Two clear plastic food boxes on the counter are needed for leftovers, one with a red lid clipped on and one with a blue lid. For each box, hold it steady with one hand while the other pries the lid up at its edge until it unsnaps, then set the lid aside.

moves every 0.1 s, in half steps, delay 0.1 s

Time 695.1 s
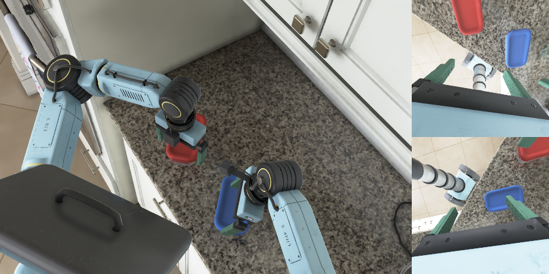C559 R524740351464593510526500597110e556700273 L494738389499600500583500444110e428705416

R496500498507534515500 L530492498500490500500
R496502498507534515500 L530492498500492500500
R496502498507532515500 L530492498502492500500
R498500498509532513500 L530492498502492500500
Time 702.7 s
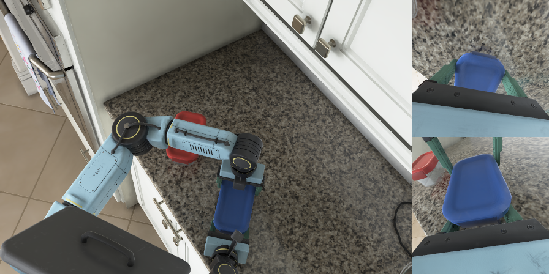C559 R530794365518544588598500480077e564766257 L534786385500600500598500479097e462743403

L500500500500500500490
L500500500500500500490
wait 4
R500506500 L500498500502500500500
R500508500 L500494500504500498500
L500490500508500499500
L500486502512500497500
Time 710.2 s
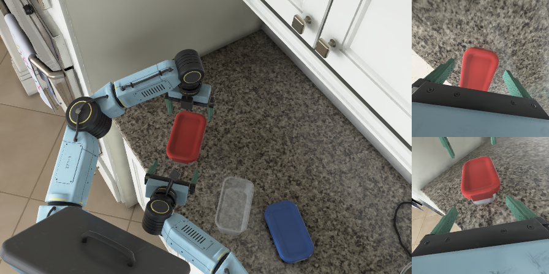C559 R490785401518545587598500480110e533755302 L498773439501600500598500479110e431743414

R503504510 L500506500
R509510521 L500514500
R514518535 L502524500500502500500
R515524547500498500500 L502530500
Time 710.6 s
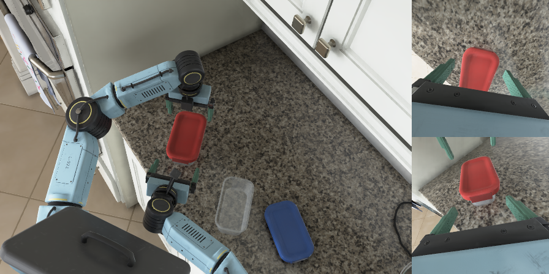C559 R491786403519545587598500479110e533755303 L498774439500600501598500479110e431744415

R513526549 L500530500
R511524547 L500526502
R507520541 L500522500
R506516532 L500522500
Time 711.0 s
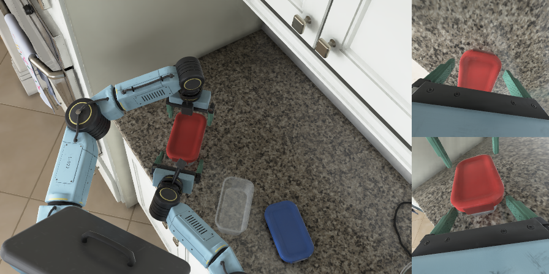C559 R494792415518545587598500480110e527761307 L498781439500600501598500479110e430747416

R504512522 L500520500e496502502
R501508514500500500460 L500518500e498500502
R502504506502500500460 L500514500
R500502502502500500460 L500510500
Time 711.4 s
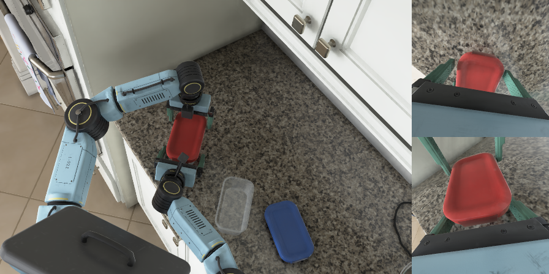C559 R495794419518545587598500480098e524762308 L498785439500600501598500479110e429748416

R500500500500500500460
R500500500500500500460 L500502500
R500500500500500500490
R500500500500500500490 L500500500500500500460
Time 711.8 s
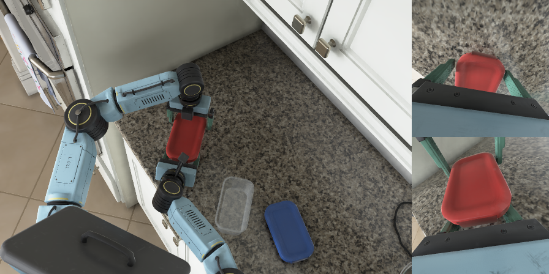C559 R495794419518545588598500480077e524762308 L498786439500600501598500479110e429748416

R500500500500500500490 L500500500500500500460
L500500500500500500460
L500500500500500500460
L500500500500500500490
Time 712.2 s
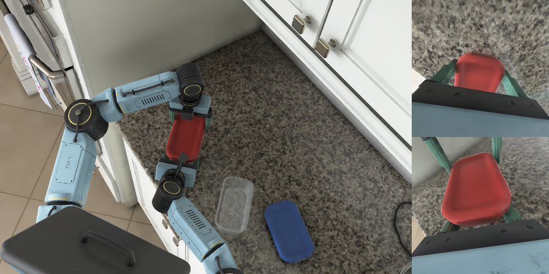C559 R495794419518545588598500480077e524762308 L498786439500600501598500479097e429748416

L500500500500500500490
L500500500500500500490
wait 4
R500502500 L500496500502500500500
R500504500 L500494500504500500500
L500490500508500499500
L500486500510500497500
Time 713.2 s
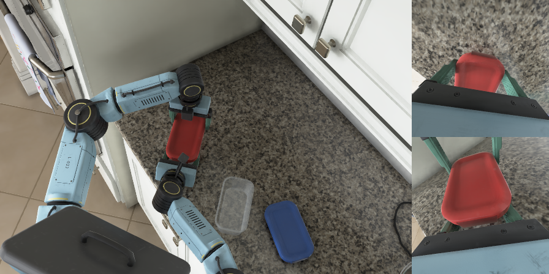C559 R495794419518544588598500480077e524763308 L498786439501600503598500478097e428748416

L500482500512500497500
L500482500514500497500
L500480500
L500476500498500502500
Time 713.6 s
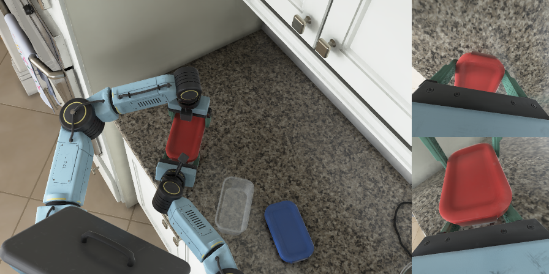C559 R495794419518545588598500480077e524762308 L498782439503599512598499478097e426747416

L500474500490500503500
L500476498484500503500
L500480498486500503500
L500484500490500503500
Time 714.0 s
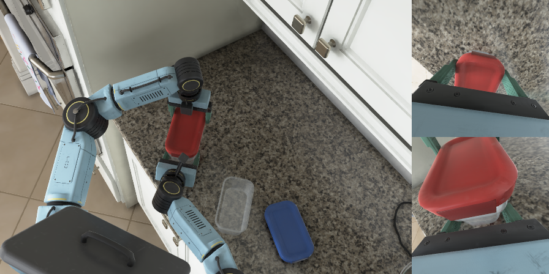C559 R495794419518545588598500480077e524762308 L498776439501600503598500479097e430744415

L500492500494500502500
hold
hold
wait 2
L514500499
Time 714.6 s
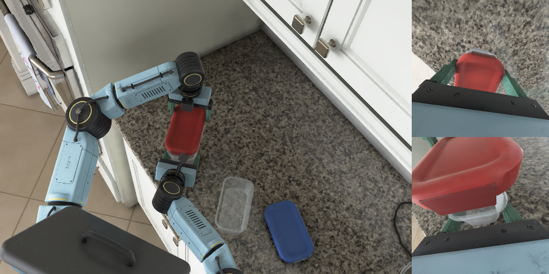C559 R495794419518545588598500480077e524762308 L498775439500600500598500479097e431744415

L532500496
L559500492
L579500489
L591498488
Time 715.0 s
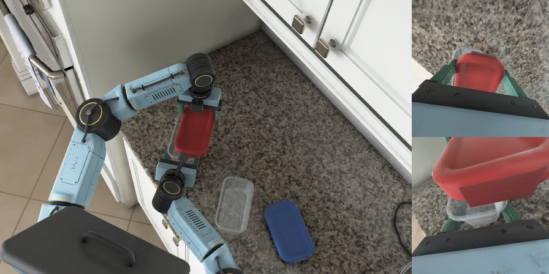C559 R495794419518545588598500480077e524762308 L510775437500600500598500479097e443742412

L593502488
L585514488
L571528491
L548550495e542516479
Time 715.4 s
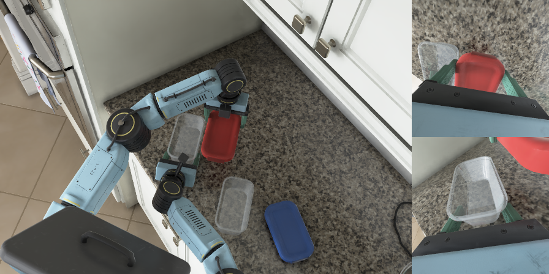C559 R495794419518545588598500480077e524762308 L526777434500600500598500479097e459742405

L530570498e514524495
L516570499e501534508
L510560499e497534510
L506542500e496520506
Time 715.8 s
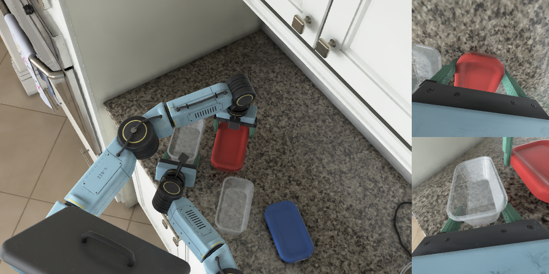C559 R495794419518545588598500480077e524762308 L532791433500600500598500478097e465747403

L502528500
L500516500
R500504500498500500533 L500510502500500500513
hold
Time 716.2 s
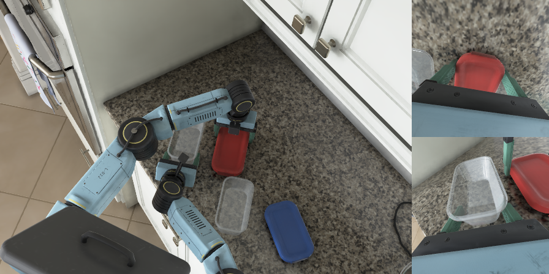C559 R495795419518545587598500480086e524762308 L533797433500600500598500479097e464750404

hold
hold
hold
hold
hold
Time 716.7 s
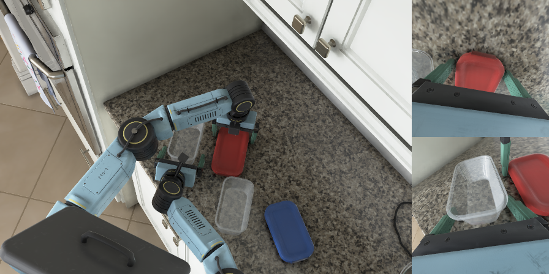C559 R495795419518545587598500480110e524762308 L533797433500600500598500479110e464750404

hold
R499494492 L500490500
R497488482 L500474500
R492474465e523476486 L500450498
R491464453 L498432500
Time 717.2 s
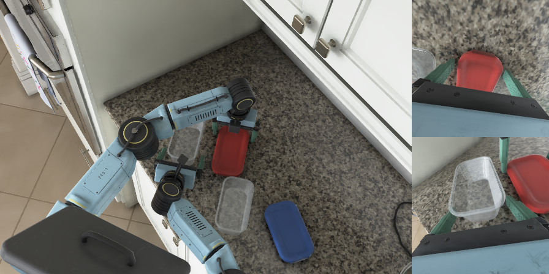C559 R494792415518545587598500480110e527760307 L533791434500600500598500479110e465748402

R490452447 L494420500
R490444447 L490416503e512454477
R491438453 L482424507
R493436461 L475434508
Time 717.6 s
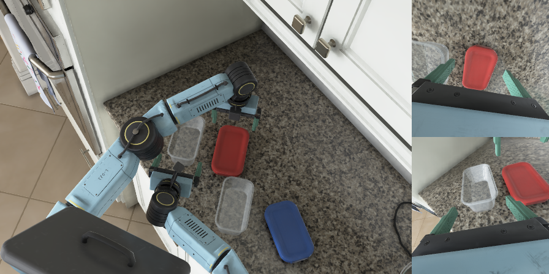C559 R492780404518545587598500480110e533752302 L530774434500600500598500479110e468739398

R494452476 L478454506
R497468486 L484470505
R498484494 L492486503
hold
